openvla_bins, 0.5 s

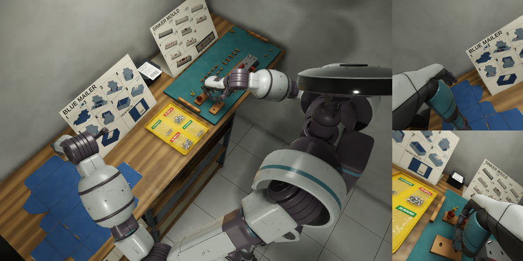R 77 -166 1605, -5 51 86, -71 -62 33, 5, tips 24 40 133, 27 75 136, 9 56 79. L -444 104 1194, -3 53 84, 86 45 -25, 119, tips 21 13 152, 30 -130 154, 6 -130 154. Base. Camera 1342, 3 -54 -84

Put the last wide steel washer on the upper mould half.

172 65 157 129 101 88 0 128 131 126 128 125 126 128 128 128 128 128 128 128 128 128 255 128 128 128 128 128 128 128 128 128 128 128 128
